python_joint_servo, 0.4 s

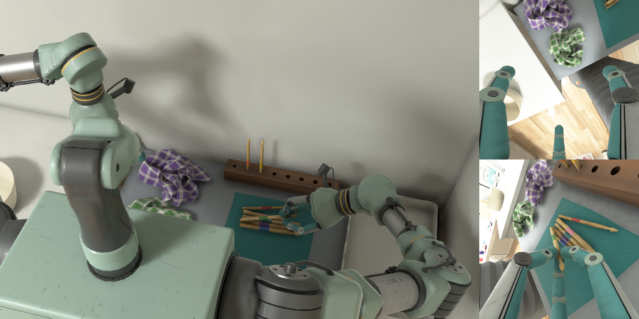R joints 45 46 -67 78 136 -65 112, 494 -169 71, 2 79 -61, -1 -61 -79, 6, tips 0 -11 146, 10 6 146, -10 5 147. L joints 90 50 -78 125 -126 124 -57, 397 218 317, 0 0 -100, 0 -100 0, 142, tips 0 82 147, 71 -41 147, -71 -41 147. Torso joints 470. Camera -302 -239 1205, 63 15 -76, 24 -97 0
right.servo_j([0.792, 0.802, -1.169, 1.353, 2.369, -1.137, 1.962])
right.gripper.move(0.006)
right.move_thumb(0.000, -0.011, 0.146)
right.move_index(0.010, 0.006, 0.146)
right.move_middle(-0.010, 0.005, 0.147)
left.servo_j([1.576, 0.868, -1.359, 2.189, -2.200, 2.167, -0.995])
left.gripper.move(0.142)
left.move_thumb(0.000, 0.082, 0.147)
left.move_index(0.071, -0.041, 0.147)
left.move_middle(-0.071, -0.041, 0.147)
torso.move(0.470)

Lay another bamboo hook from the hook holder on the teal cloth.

right.servo_j([0.768, 0.782, -1.158, 1.293, 2.383, -1.151, 1.910])
right.gripper.move(0.000)
right.move_thumb(0.000, -0.010, 0.146)
right.move_index(0.006, 0.004, 0.145)
right.move_middle(-0.007, 0.004, 0.145)
